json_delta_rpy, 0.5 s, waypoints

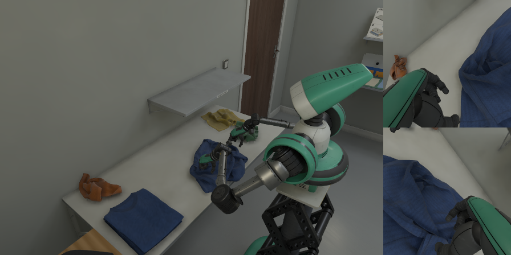R 474 -203 141, 2 -1 -100, 89 46 1, 28, tips 15 17 124, 15 77 125, 6 43 74, -10 40 66, -22 39 60. L 478 98 138, 0 -1 -100, -100 -7 0, 28, tips 15 -17 124, 15 -76 125, 6 -43 74, -10 -40 66, -21 -39 60. Base. Camera -213 1077 1170, 54 -66 -53, -78 -62 -2

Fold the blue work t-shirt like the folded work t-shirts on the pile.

{"right": {"position": {"x": -24.1, "y": 2.0, "z": -10.8}, "rotation": {"roll": -0.6, "pitch": 1.0, "yaw": 1.3}, "thumb": {"thumb_x": 0.1, "thumb_y": -0.3, "thumb_z": 0.0}, "index": {"index_x": 0.0, "index_y": 0.1, "index_z": 0.0}, "middle": {"middle_x": 0.0, "middle_y": 0.8, "middle_z": -0.7}, "ring": {"ring_x": 0.0, "ring_y": -0.4, "ring_z": -0.3}, "little": {"little_x": 0.4, "little_y": 0.1, "little_z": -0.7}}, "left": {"position": {"x": -32.6, "y": 5.7, "z": -17.7}, "rotation": {"roll": 0.2, "pitch": -0.1, "yaw": 4.2}, "grip": 0.30, "thumb": {"thumb_x": 0.1, "thumb_y": 0.7, "thumb_z": 0.0}, "index": {"index_x": 0.0, "index_y": -0.1, "index_z": 0.0}, "middle": {"middle_x": 0.0, "middle_y": 0.0, "middle_z": 0.1}, "ring": {"ring_x": 0.0, "ring_y": 0.1, "ring_z": 0.0}, "little": {"little_x": 0.5, "little_y": -0.1, "little_z": -0.6}}, "base": {"forward": 0.0, "left": 0.1, "turn_left": 0.0}}
